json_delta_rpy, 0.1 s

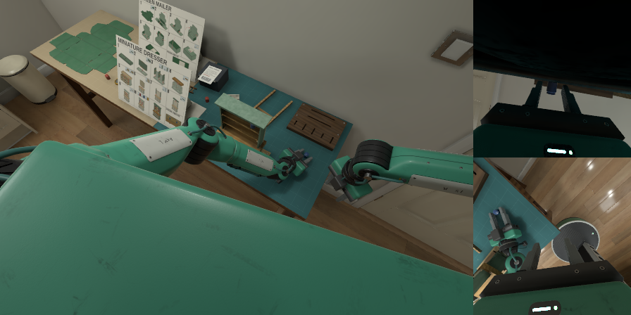R 425 -198 209, 1 0 -100, -77 -64 -1, 50. L 638 -123 16, 74 -51 -43, 57 82 0, 40. Base. Camera 117 18 851, 44 15 -89, 32 -95 0

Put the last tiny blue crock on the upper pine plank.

{"left": {"position": {"x": -0.2, "y": 0.4, "z": 0.0}, "rotation": {"roll": 0.0, "pitch": 0.1, "yaw": -0.5}, "grip": 0.00}}
